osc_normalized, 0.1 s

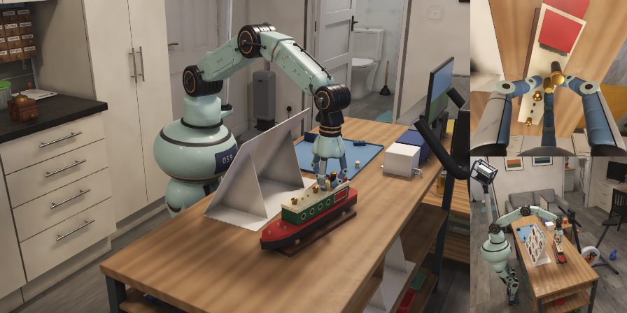R 603 -243 132, -1 -3 -100, 91 -41 0, 25, tips 0 -21 146, 18 10 146, -18 11 147. Base. Camera 1090 -1441 719, -52 77 -37, 84 55 -2

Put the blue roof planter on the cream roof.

[-0.003, 0.005, 0.056, 0.008, -0.011, 0.000, 0.42, 0.000, 0.000, 0.000, 0.000, 0.000, 0.000, 0.000, 0.000, 0.000, 0.000, 0.000, 0.000]
